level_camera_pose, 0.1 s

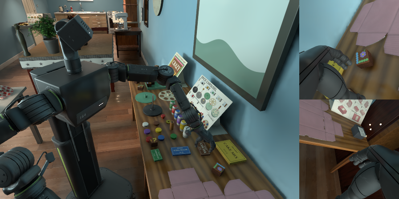R -224 518 215, 0 100 0, 87 0 -49, 81, tips 13 -10 103, 18 89 104, 3 90 105, -11 90 102, -24 88 86. L 295 679 622, -1 100 0, -94 -1 35, 60, tips 12 -3 104, 19 -75 105, 6 -75 105, -8 -34 56, -18 -33 50. Base. Camera 806, 1 53 85, 100 -2 0
R444629304500600500587500451081t500500500i500500500m500500500r500500500l500500500 L574670405499600500406499535060t500500500i500500500m500500500r500500500l500500500 B500500500

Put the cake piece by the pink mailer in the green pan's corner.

L574670406499600500406499535060t500501500l501499499 B519477500
